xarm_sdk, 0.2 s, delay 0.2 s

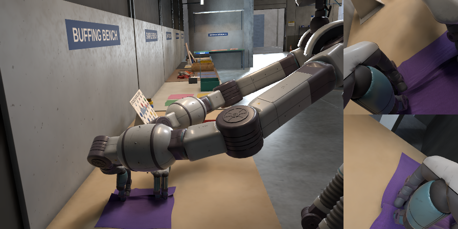R 657 388 19, 0 1 -100, -22 98 1, 3, tips 22 48 151, 30 71 153, 6 73 153. L 798 436 19, 0 -1 -100, -22 98 -1, 7, tips 22 -47 152, 30 -73 153, 6 -75 154. Base. Camera 272 1367 586, 31 -92 -24, -95 -31 -5
right.set_servo_cartesian([656.6, 387.7, 19.1, 179.7, 0.2, -167.4])
right.set_gripper_position(24)
right.move_thumb(21.7, 47.9, 151.3)
right.move_index(29.5, 70.5, 153.1)
right.move_middle(5.6, 72.8, 153.5)
left.set_servo_cartesian([797.8, 436.1, 19.3, -179.7, 0.1, -167.5])
left.set_gripper_position(47)
left.move_thumb(21.9, -46.6, 151.6)
left.move_index(29.5, -72.5, 153.4)
left.move_middle(5.9, -74.5, 153.7)
base.move(0.0, 0.0, 0.0)

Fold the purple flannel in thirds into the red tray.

right.set_servo_cartesian([657.5, 387.3, 15.7, 179.9, 0.1, -167.4])
right.set_gripper_position(109)
right.move_thumb(20.7, 39.1, 154.0)
right.move_index(30.5, 75.3, 155.7)
right.move_middle(5.7, 74.2, 154.4)
left.set_servo_cartesian([798.6, 436.8, 15.2, -179.7, 0.0, -167.6])
left.set_gripper_position(0)
left.move_thumb(21.8, -52.7, 150.0)
left.move_index(29.5, -69.6, 152.6)
left.move_middle(6.0, -73.4, 153.4)
base.move(0.0, 0.1, 0.0)
